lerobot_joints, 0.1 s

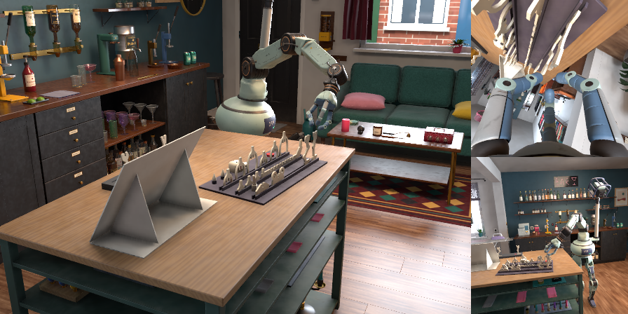R joints 34 55 53 -47 55 -2, 525 -552 174, -9 -70 -71, 99 -12 -1, 26, tips 0 -21 146, 18 10 147, -18 11 146. Torso joints 307. Base. Camera 1114 -2412 683, -44 84 -32, 89 46 0
{"j1.pos": 34.1, "j2.pos": 55.1, "j3.pos": 53.3, "j4.pos": -46.9, "j5.pos": 54.5, "j6.pos": -2.5, "grip.pos": 18, "thumb_x.pos": 0.0, "thumb_y.pos": -21.3, "thumb_z.pos": 146.4, "index_x.pos": 18.0, "index_y.pos": 10.3, "index_z.pos": 146.9, "middle_x.pos": -17.8, "middle_y.pos": 10.6, "middle_z.pos": 146.3, "t1.pos": 307.0, "forward.pos": 0.0, "left.pos": 0.0, "turn_left.pos": 0.0}

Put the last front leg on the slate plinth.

{"j1.pos": 34.2, "j2.pos": 56.2, "j3.pos": 54.7, "j4.pos": -48.1, "j5.pos": 52.8, "j6.pos": -0.3, "grip.pos": 18, "thumb_x.pos": 0.0, "thumb_y.pos": -21.7, "thumb_z.pos": 146.9, "index_x.pos": 17.8, "index_y.pos": 10.3, "index_z.pos": 146.5, "middle_x.pos": -17.5, "middle_y.pos": 10.4, "middle_z.pos": 146.1, "t1.pos": 306.9, "forward.pos": 0.0, "left.pos": 0.0, "turn_left.pos": 0.0}
